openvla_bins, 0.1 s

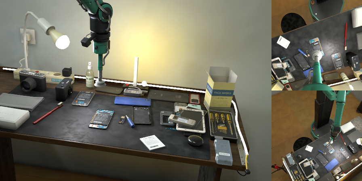R -134 -22 1214, -5 91 41, -92 -20 34, 40. Camera 646, 5 -91 -41

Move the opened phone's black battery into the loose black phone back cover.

127 134 131 128 128 128 255
